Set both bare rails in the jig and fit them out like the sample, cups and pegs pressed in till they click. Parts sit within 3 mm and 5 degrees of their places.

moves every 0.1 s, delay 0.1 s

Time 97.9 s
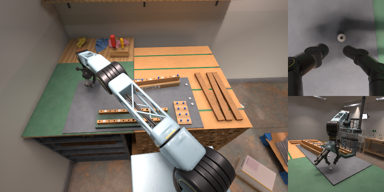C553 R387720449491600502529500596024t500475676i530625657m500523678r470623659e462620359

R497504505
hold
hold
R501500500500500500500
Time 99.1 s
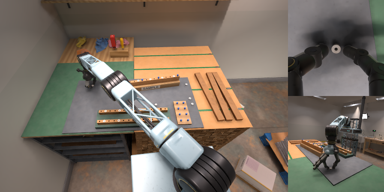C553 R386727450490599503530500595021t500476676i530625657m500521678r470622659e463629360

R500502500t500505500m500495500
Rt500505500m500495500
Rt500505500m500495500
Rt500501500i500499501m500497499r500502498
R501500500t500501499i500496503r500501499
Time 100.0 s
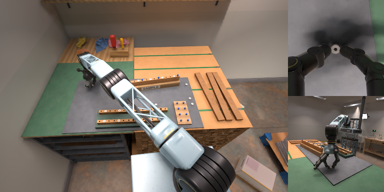C553 R388722449490599503529500596014t500479676i530619661m500517678r470617664e463618359

R516478488500498500500e499445489
R519478486500497500500e501448490
R525479481500497499500
R530480478500497499500
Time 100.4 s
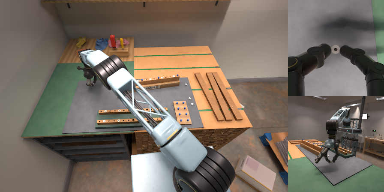C553 R395714444489599503526500597014t500479676i530619662m500517678r470616664e464595355

R535481474500497499500
R539482470499496499500
R542483468499496499500
R544484468499496500500
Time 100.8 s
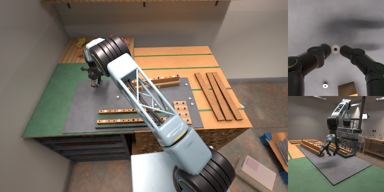C553 R412706431489599503520500598014t500479676i530619662m500517678r470616664e471570349

R545485468499496499500
R545486468499495499500
R544487467499495499500
R544487467499496499500
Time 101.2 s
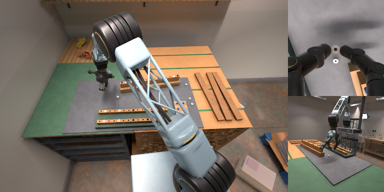C553 R431700417489599502514499599014t500479676i530619662m500517678r470616664e482552344

R544487468499496499500
R544487468499496499500
R545488468499496499500
R545489468499496500500
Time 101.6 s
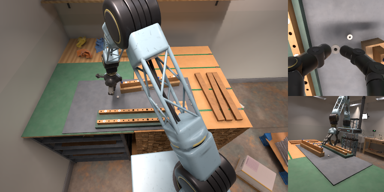C553 R449695403489599502508499600014t500479676i530619662m500517678r470616664e494538337

R545492468499496500500
R545497467499496499500
R544506468499496499500
R541515469499495499500
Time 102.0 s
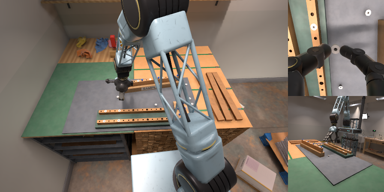C553 R466693391489599501503499600014t500479676i530619662m500517678r470616664e505528332

R534527476499496499500
R525538483499496500500
R514537490499497500500
R506527496
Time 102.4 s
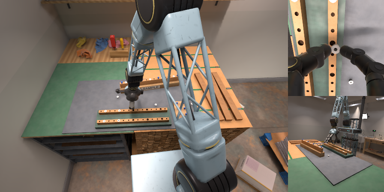C553 R479707381489599499496500600014t500479676i530619662m500517678r470616664e510533340

R502514498
hold
R500500500500500500500
hold
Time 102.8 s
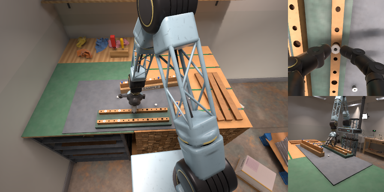C553 R480711380489599499496500600014t500479676i530619662m500517678r470616664e510535343

hold
hold
hold
R500502501
R500504501
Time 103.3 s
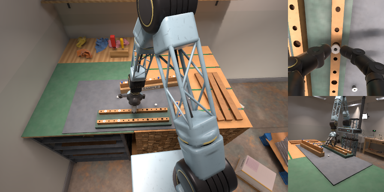C553 R479711380489599499496500600014t500479676i530619662m500517678r470616664e509535343

R500505501
R501504500
R501503500
R500503500
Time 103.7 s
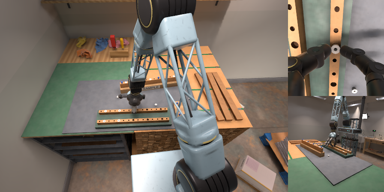C553 R480713381489599499496500600014t500479676i530619662m500517678r470616664e509537345

hold
hold
hold
R500500499i500499501m500499499r500504497
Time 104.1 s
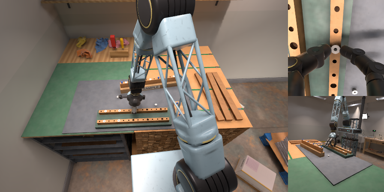C553 R479713381489599499496500600014t500479676i530619662m500517678r470616664e509537345

R500501500t500501500m500499500r500501499
R500502500t500499500i500500499m500501500r500501500
Ri500500499r500499501
R500501500t500498500i500501499m500501500r500499501
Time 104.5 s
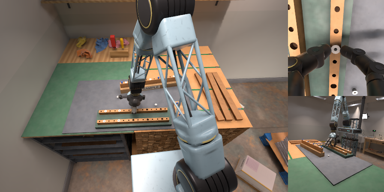C553 R479714381489599499496500600015t500479676i530618662m500518678r470617663e509537345

Rm500501500
R499497501500500496500t500497500m500503500
R499493502500500491500t500497500i500502499m500505500r500504497
R497491505501500490500i500504497r500506495e466498479
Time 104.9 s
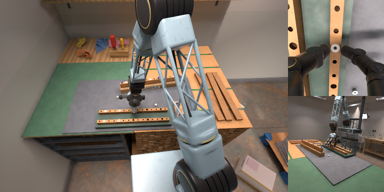C553 R479713381495600499496501600021t500476676i530620661m500521678r470617664e502537342

R497492512i500504497r500506495e483500490
R500496517i500503497m500501500r500505495
R500501514r500504496
R499505507
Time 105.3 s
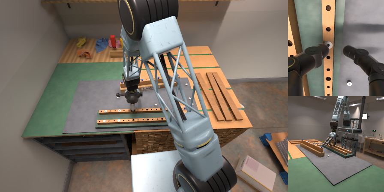C553 R478711386500600500496500600025t500475676i530623658m500523678r470621660e498538340

R499507503i500501499r500503497
R500509501
R501511500
R501512500r500503497
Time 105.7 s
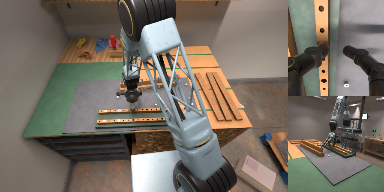C553 R478713387500600499496501600024t500476675i530624657m500523678r470619662e497540342

Rr500503497
Rr500503497
Rt500498502r500507494
hold
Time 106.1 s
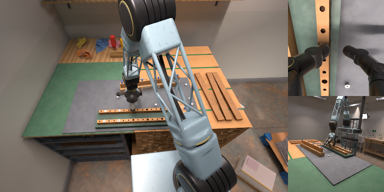C553 R478713387500600498496502600023t500476674i530624657m500523678r470617664e498540343

R500508501t500497503
R500502501
R500496502502499500500t500497503
R497489504502497500500
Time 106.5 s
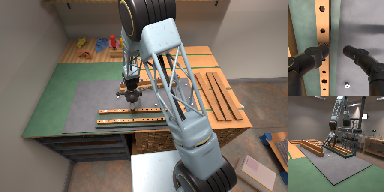C553 R478712387500600498496502600025t500474677i530624657m500523678r470624657e498539342

R490482509502495500500
R478478520501492500500t500501499
R468479530500489500500
R463484536500487500500t500502499
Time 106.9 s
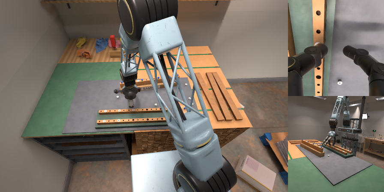C553 R470704395500600500485500599026t500474677i530624657m500523678r470625657e497538340

R462489537500487500500t500501499
R460494537500487500500
R461503536501487500500
R465517533501487500500
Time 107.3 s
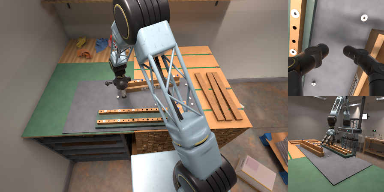C553 R454701411501600499466501594024t500475676i530624657m500523678r470625657e492546345

R471531527501487501500
R481541518500488501500
R490542510501490501500
R496532504501492501500
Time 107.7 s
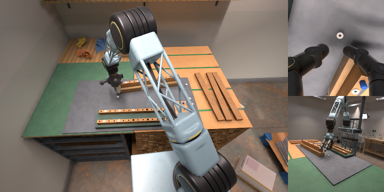C553 R445714419501600498451502587024t500475676i530624657m500523678r470625657e487561355

R500519501501495501500
R502508500
R501503499
hold
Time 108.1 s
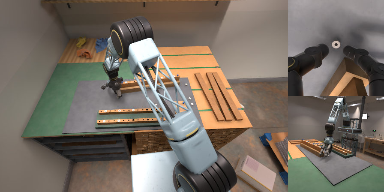C553 R445721420500600499446501584024t500475676i530624657m500523678r470625657e486565357

hold
R501506501
R501512501
R500514501
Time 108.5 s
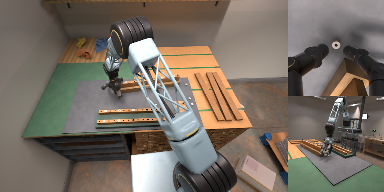C553 R445724420500600499446501584024t500475676i530624657m500523678r470625657e486567358

R500511500t500501500m500497500
R501507499t500505500m500494500
R501504500
R500502500t500505500m500494499
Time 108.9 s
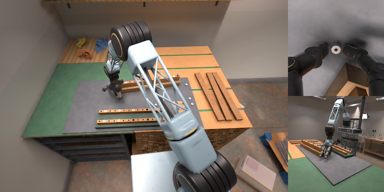C553 R445727420500600499446500584019t500477676i530624657m500520679r470625657e485569359

Rt500505500m500494500
Rt500505500
Rt500502499i500499502m500496498r500499501
R500500500i500496503m500496497r500496503
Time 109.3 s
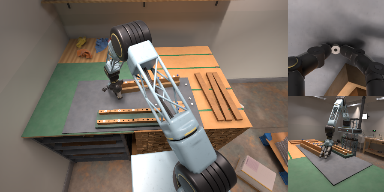C553 R445727420500600500446500584013t500480676i530624657m500517679r470625657e485569359

R500493500500501500500t500502498i500494505r500495505
R500481500500502500500i500492506r500495504
R502464498500505500500m500497499r500493505
R504453495500507500500i500495504r500494505
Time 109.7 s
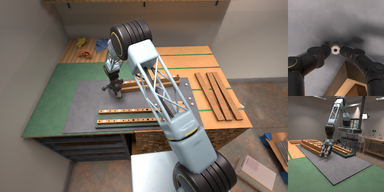C553 R445720419500600500449500586014t500480675i530617663m500516677r470618663e487563356

R506447491500508500500i500496503r500494504
R509449484500508500500i500496503m500496499r500495503
R514456475499508500500i500496503r500498501
R520467466499508499500r500498501
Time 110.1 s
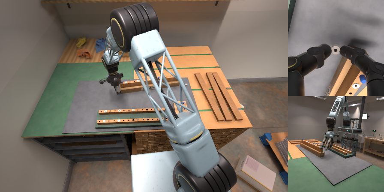C553 R448701415499600501459499591014t500480675i530613666m500517678r470611667e492546345

R525483459499509499500
R527497455499509499500
R528505453499508500500
R529506453499508500500
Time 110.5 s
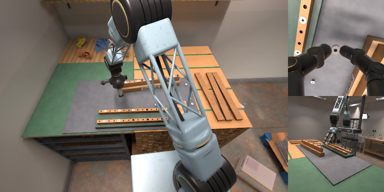C553 R460696395499600500472500596014t500480675i530611668m500517678r470610668e496535335

R529506453499508499500
R528507453499508499500
R528510453500508499500
R528512455500508500500
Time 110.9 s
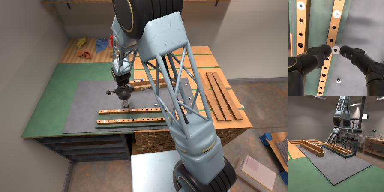C553 R470698377500600500482500598014t500480675i530611668m500517678r470610668e499528327

R525519459499508500500
R520525467499508500500
R512525480499506499500
R505519491499503499500
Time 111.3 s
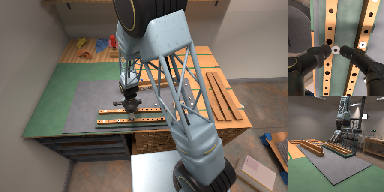C553 R480708361500600500495500600014t500480675i530611668m500517678r470610668e497529328

R501510497
hold
R500500500
hold
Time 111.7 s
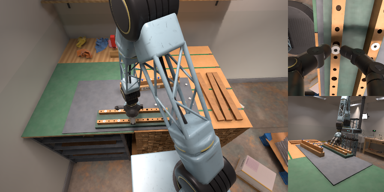C553 R480711360500600499495501600014t500480675i530611668m500517678r470610668e496531330

hold
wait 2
R500503501
R500505501
R500505501
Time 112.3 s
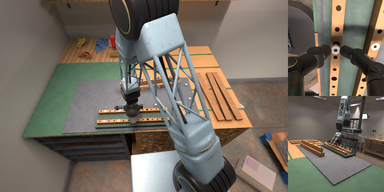C553 R480712361500600499495501600014t500480675i530611668m500517678r470610668e496532331

R500504500
R500503500
R500503500
hold
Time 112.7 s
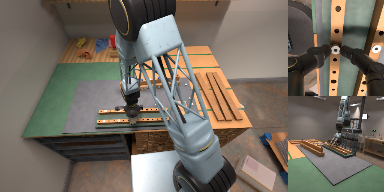C553 R480713361500600499495501600014t500480675i530611668m500517678r470610668e495533332

hold
hold
R500501500t500501500m500498500
Rt500501500m500499500
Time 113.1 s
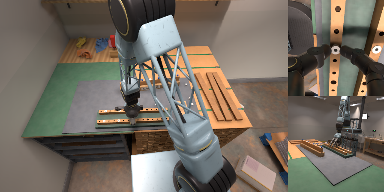C553 R480713361500600499495501600014t500480675i530611668m500517678r470610668e495533333

R500502500t500499500m500501500
Rt500499500
Rt500498500m500501500
Rt500498500m500501500
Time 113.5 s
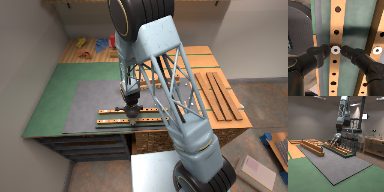C553 R480714361500600499495501600016t500478676i530611668m500518678r470610668e495534333

R500494501t500497500m500503500
R500489504i500505497m500504500r500505497
R500490511i500509493r500509493
R500494516i500510492r500511492
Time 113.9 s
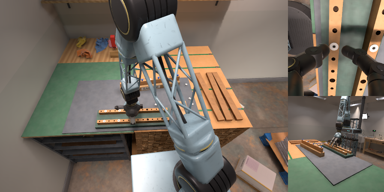C553 R480711364500600499495501600023t500476676i530616664m500522678r470616664e496532332

R499500516i500508493r500509493
R499503510i500506495m500501500r500506495
R500507503i500504497r500503497
R500509501r500502498
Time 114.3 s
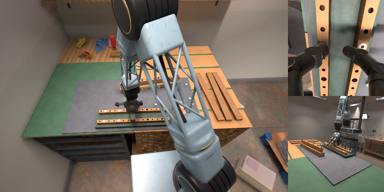C553 R480712367500600499495501600023t500476675i530624657m500523678r470623658e496534334

R500509500
R500510500501500501500t500499501
R500510501
Rt500497502
